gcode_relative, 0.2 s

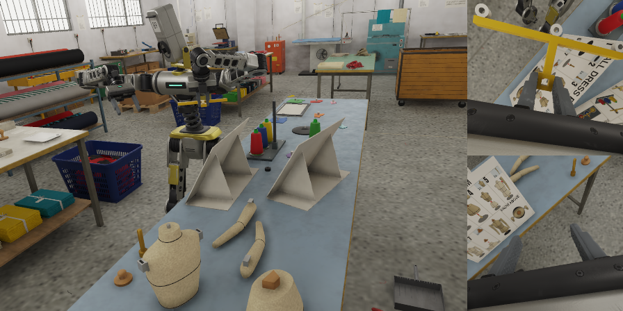R 486 -12 376, 37 60 -71, 85 -53 1, 75. L 363 279 385, -32 -19 -93, -50 87 0, 23. Base. Camera 1649 947 712, -86 -36 -37, -37 93 -6

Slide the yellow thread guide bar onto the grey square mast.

T2 G91 G1 X0.0 Y0.0 Z0.0 A0.0 B0.0 C0.0 S0.5
M100 (base) -32.5 0.0 0.0
